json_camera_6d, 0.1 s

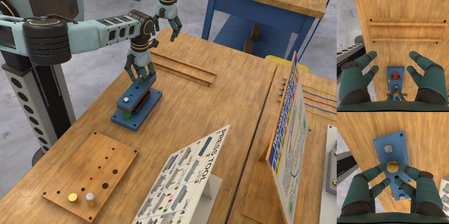R -105 -125 996, -8 66 74, 77 51 -38, 22, tips 19 -19 131, 19 19 131, -19 12 129, -19 -13 129. L -15 -320 1106, -7 66 74, 90 36 -23, 66, tips 19 41 131, 19 -41 131, -19 -41 131, -19 41 131. Camera 803, 7 -66 -74
{"right": {"position": [-0.105, -0.125, 0.996], "rotation": [0.631, -0.545, 0.552, 0.772, 0.511, -0.378], "gripper": 0.022, "thumb": [0.019, -0.019, 0.131], "index": [0.019, 0.019, 0.131], "middle": [-0.019, 0.012, 0.129], "ring": [-0.019, -0.013, 0.129]}, "left": {"position": [-0.015, -0.320, 1.106], "rotation": [0.423, -0.656, 0.625, 0.903, 0.359, -0.234], "gripper": 0.066, "thumb": [0.019, 0.041, 0.131], "index": [0.019, -0.041, 0.131], "middle": [-0.019, -0.041, 0.131], "ring": [-0.019, 0.041, 0.131]}}

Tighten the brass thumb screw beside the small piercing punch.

{"right": {"position": [-0.110, -0.132, 1.001], "rotation": [0.946, -0.195, 0.260, 0.318, 0.722, -0.614], "gripper": 0.007, "thumb": [0.019, -0.015, 0.129], "index": [0.019, 0.010, 0.128], "middle": [-0.019, 0.010, 0.129], "ring": [-0.019, -0.010, 0.129]}, "left": {"position": [-0.015, -0.320, 1.106], "rotation": [0.423, -0.656, 0.625, 0.903, 0.359, -0.234], "gripper": 0.067, "thumb": [0.019, 0.042, 0.131], "index": [0.019, -0.041, 0.131], "middle": [-0.019, -0.041, 0.131], "ring": [-0.019, 0.041, 0.131]}}
